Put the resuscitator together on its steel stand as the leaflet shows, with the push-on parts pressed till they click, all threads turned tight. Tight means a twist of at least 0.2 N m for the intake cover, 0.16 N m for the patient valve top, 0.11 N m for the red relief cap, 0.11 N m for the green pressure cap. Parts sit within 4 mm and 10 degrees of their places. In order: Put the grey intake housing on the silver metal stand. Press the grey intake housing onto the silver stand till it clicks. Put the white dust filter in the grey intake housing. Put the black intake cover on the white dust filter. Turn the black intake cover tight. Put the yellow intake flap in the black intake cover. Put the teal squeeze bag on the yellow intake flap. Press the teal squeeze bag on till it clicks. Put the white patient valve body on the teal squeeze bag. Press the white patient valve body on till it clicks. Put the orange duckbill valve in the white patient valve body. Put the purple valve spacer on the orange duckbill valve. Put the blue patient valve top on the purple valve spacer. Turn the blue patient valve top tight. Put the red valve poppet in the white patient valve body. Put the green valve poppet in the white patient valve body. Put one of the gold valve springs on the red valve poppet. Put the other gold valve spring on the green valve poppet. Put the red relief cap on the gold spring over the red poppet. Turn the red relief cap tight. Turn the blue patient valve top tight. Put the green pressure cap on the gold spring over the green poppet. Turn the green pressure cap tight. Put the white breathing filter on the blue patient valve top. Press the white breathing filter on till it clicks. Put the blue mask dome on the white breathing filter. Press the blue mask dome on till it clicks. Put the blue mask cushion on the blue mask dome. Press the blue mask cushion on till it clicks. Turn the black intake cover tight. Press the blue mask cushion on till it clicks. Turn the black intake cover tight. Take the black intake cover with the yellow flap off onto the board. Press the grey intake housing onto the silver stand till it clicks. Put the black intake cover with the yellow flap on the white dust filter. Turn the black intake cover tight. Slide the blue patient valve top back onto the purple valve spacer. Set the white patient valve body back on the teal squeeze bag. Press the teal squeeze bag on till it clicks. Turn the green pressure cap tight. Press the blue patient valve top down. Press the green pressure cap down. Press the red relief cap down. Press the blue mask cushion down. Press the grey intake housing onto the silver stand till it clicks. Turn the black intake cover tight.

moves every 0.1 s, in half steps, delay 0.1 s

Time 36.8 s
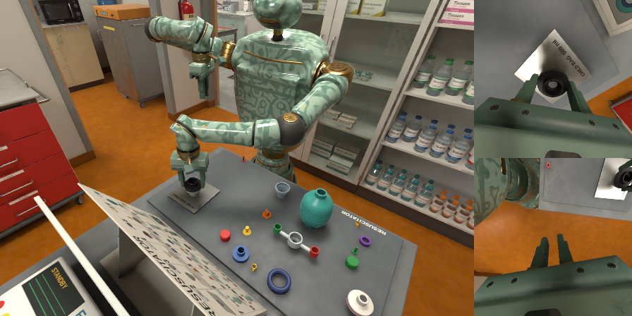C537 R473589465500600499467499406018e423540517 L467639397499600501404499528057e540582393

L501500499499614499500
L501500499500616500500
L503500497500616500500
L503500497500614500500
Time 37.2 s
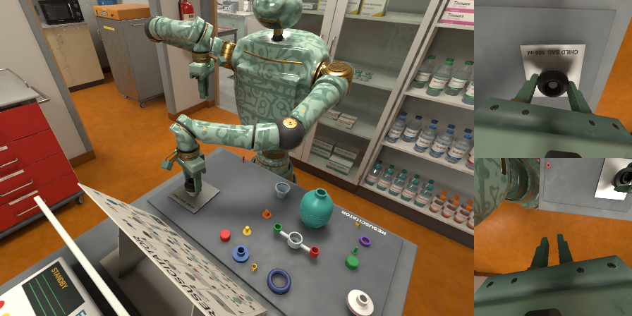C537 R473589465500600499467499406018e423540517 L467639397500600500456500590057e540586394

L501500499500606500500
L501500499500568500500
L501500499500528500500
hold
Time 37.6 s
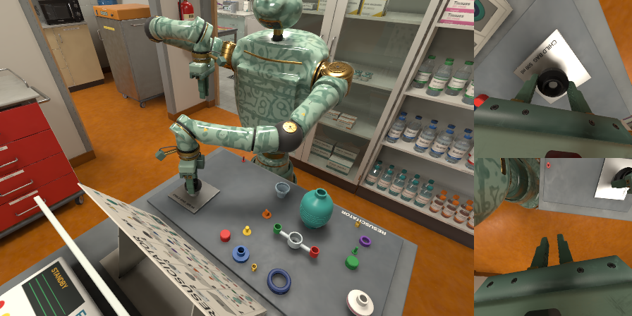C537 R473589465500600499467499406018e423540517 L467639397499600500505500600057e540588395

hold
L503500497499498499510
L503500497499498499508
hold
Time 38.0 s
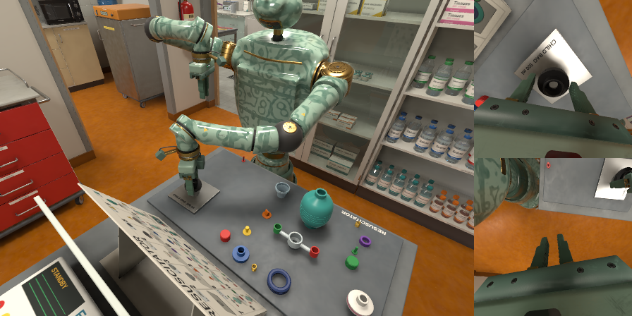C537 R473589465500600499467499406018e423540517 L468639397500600500505500600065e540588395

hold
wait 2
L500498500500492500500
L499498501500458500500e502486496
L500498503500420500500
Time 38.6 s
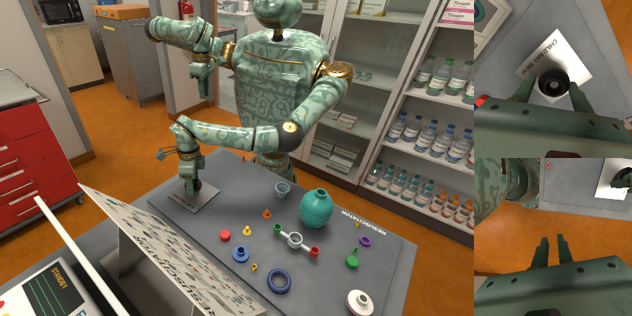C537 R473589465500600499467499406018e423540517 L467639397500600500500500600065e540587395

L501500501499398501500
L503498500499394501500
L503498500500392500500
L500498500500394500500
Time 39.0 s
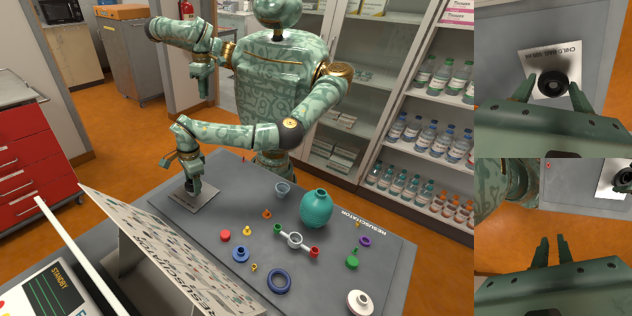C537 R473589465500600499467499406018e423540517 L468639397500600500434500575065e540584394

L500500500499394501500
L501500501499394501500
L501498501500394500500
L499498501500394500500
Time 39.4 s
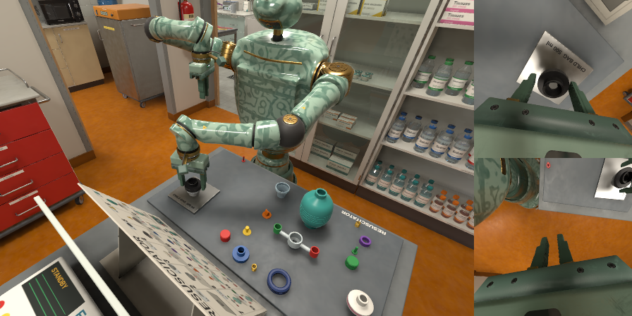C537 R473589465500600499467499406018e423540517 L468639397500600500400500508065e540581393

L499498501500392500500e496478498
L501500501500392500500
L503498500500394500500
L501498501499394501500
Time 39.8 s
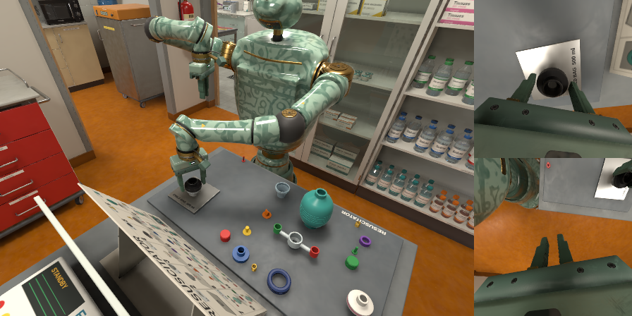C537 R473589465500600499467499406018e423540517 L467640397500600500423500436065e540577393

L500498500499394501500
L500498500500394500500
L501498501501394501500e499476499
L501500501500394500500
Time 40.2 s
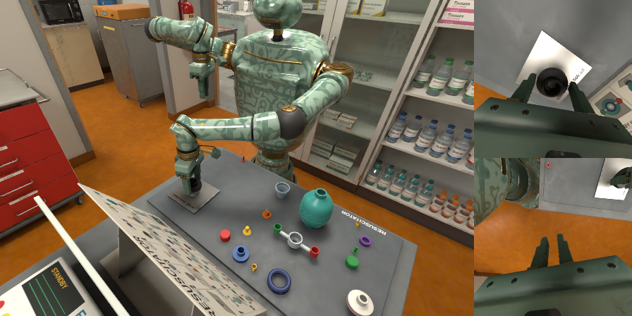C537 R473589465500600499467499406018e423540517 L467639397500600500489500401065e539573392

L501498501500394500500
L501498501500394500500
L500498500500396500500
L500500500500400500500
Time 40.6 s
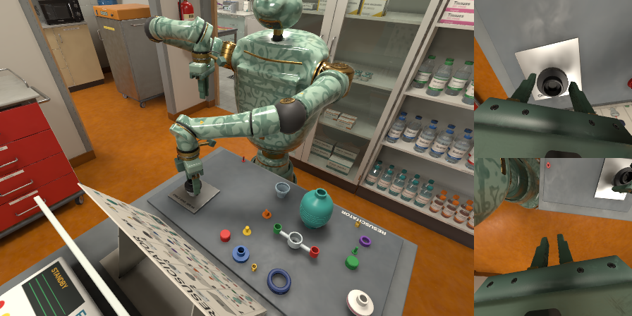C537 R473589465500600499467499406018e423540517 L468639397500600500561500421065e538569393

L500498500499436501500
L501498501
hold
hold
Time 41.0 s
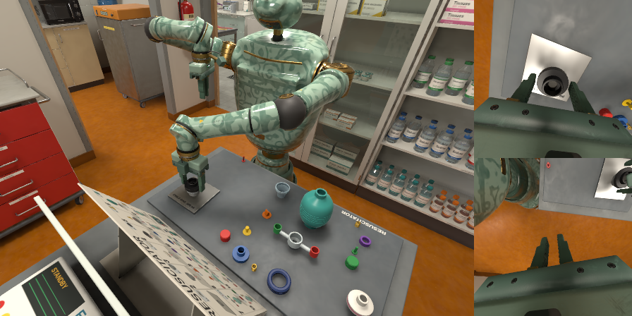C537 R473589465500600499467499406018e423540517 L468639397500600499586500449065e538567393

hold
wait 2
L500500503501500501497
L500500503501500501496
hold
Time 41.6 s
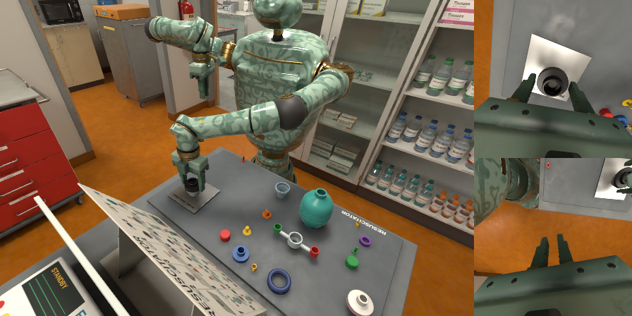C537 R473589465500600499467499406018e423540517 L467640397499600500586501449061e538568393

L500498500500500500497
hold
L500498500500500500497
hold
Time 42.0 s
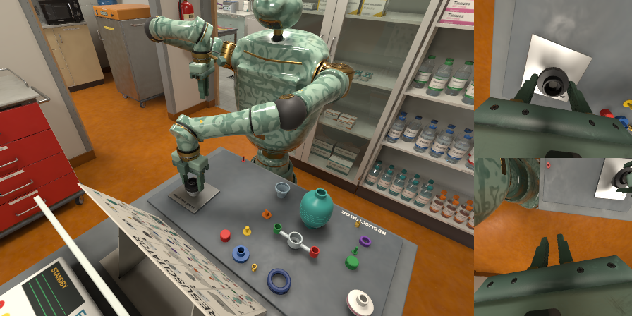C537 R473589465500600499467499406018e423540517 L467639397499600500586501449058e538568393

hold
L501500501500542500496
L501500501500584500509e501512499
L501500501500604500500
L501500501500606500500
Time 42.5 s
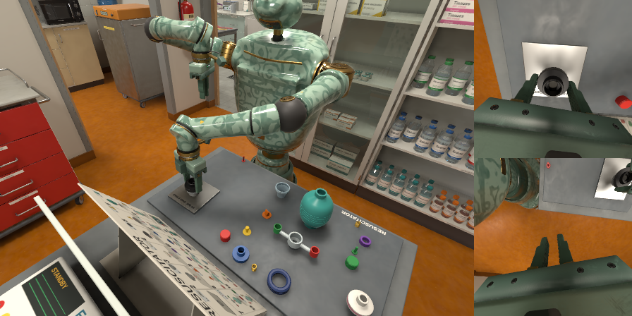C537 R473589465500600499467499406018e423540517 L467639397499600500552501415058e539570392

L501500501500606500500
L501500501500606500500
L500500500500606500500
L500500500500608500500
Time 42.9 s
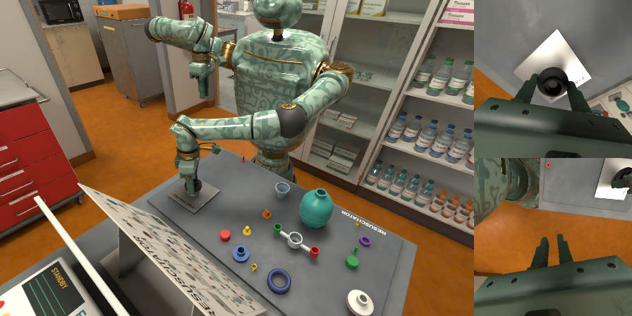C537 R473589465500600499467499406018e423540517 L467640397499600501479501402058e540575392

L500500500500606500500
L500500500500606500500e501512501
L500500500500606500500
L501500499500608500500
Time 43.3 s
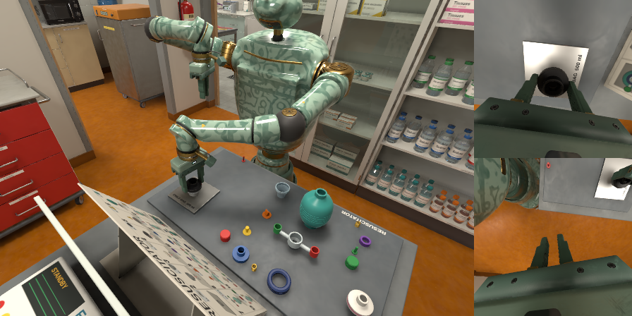C537 R473589465500600499467499406018e423540517 L467640398500600501417500445058e540578393

L501500499500606500500
L501500499500606500500
L500500500499606501500
L500500500499608501500
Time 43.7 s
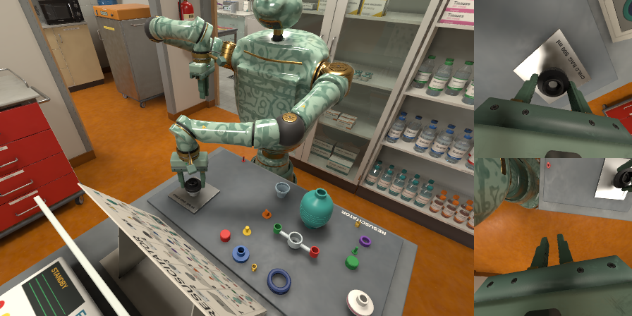C537 R473589465500600499467499406018e423540517 L467640398500600500402500518058e540582393

L500500500500606500500
L500500500500608500500
L500500500500606500500
L500500500500606500500
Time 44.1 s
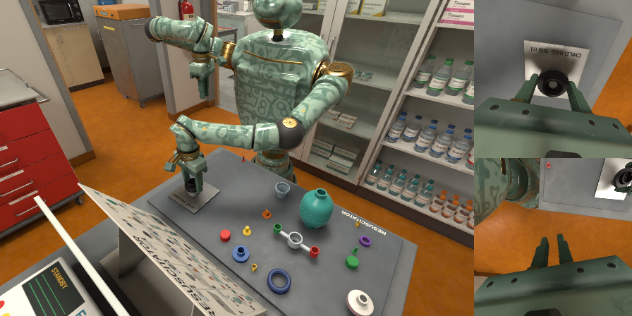C537 R473589465500600499467499406018e423540517 L467640397500600500442500581058e540585394

L500500500500606500500e500508503
L500500500501600501500
L500500500501564501500
L500500500500526500500
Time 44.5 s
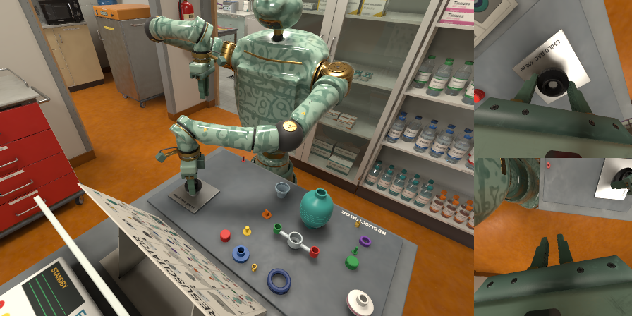C537 R473589465500600499467499406018e423540517 L467640397499600500503500600058e540587395

hold
hold
L500500500500500500510
L500500500500500500507
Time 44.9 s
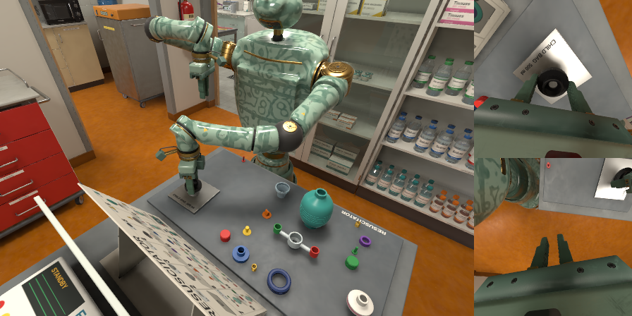C537 R473589465500600499467499406018e423540517 L467640397500600500505500600063e540587395

hold
hold
hold
hold
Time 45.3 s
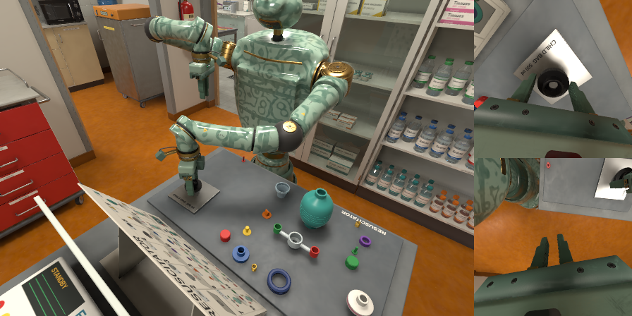C537 R473589465500600499467499406018e423540517 L467640397500600500505500600065e540587395

L500498500500492500500
L500498500500456500500
L501498501500418500500
L501498501500398500500
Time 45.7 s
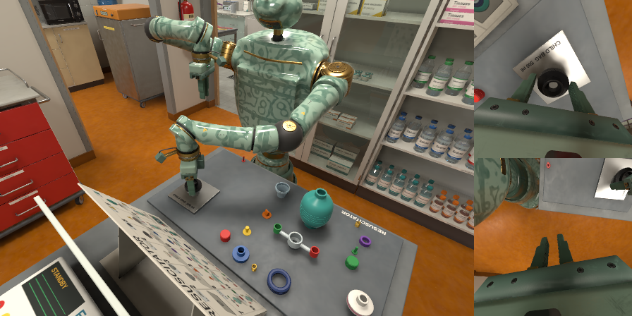C537 R473589465500600499467499406018e423540517 L467640397500600500476500597065e540586395

L501500501500394500500
L500498500500394500500
L500498500500394500500
L500498500500394500500
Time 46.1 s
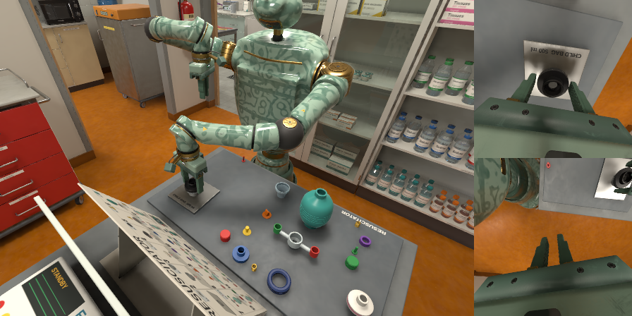C537 R473589465500600499467499406018e423540517 L467640397500600501415499553065e540584394

L503500500500394500500e499480493
L501500501500394500500
L501498501500394500500
L501498501500394500500
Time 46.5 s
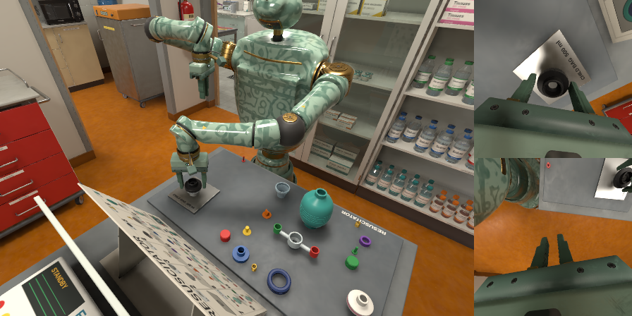C537 R473589465500600499467499406018e423540517 L467640397499600501402500479065e540580393

L500498500499394499500
L500498500499394499500
L501498501500394500500
L501498501501394501500
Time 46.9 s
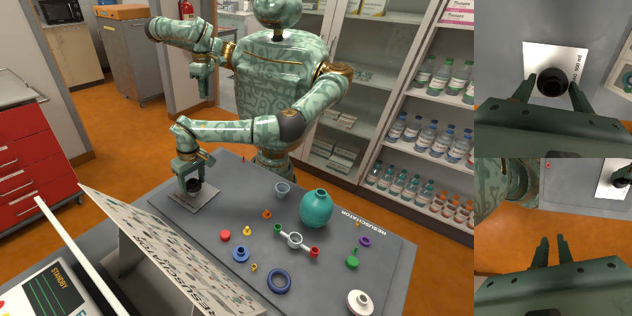C537 R473589465500600499467499406018e423540517 L467640397500600500444500417065e540577392

L501500501500394500500e497476500
L500500500500394500500
L500498500500394500500
L501498501500394500500
